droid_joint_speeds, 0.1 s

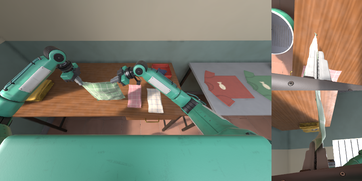R joints 45 13 -53 104 69 -62 152, 522 151 1090, 4 84 -53, -100 -1 -8, 2. L joints 42 59 -34 111 77 -105 -52, 524 368 1069, 0 -11 -99, 100 0 0, 2. Torso joints 757. Base. Head 0 54. Camera 128 2 1538, 58 0 -81, 0 -100 0

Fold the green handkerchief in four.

[0.00, 0.00, 0.00, 0.00, 0.00, 0.00, 0.00, 1.00, 0.00, 0.00, 0.00, 0.00, 0.00, 0.00, 0.00, 0.98, 0.000, 0.000, 0.000, 0.00, 0.00, 0.00]
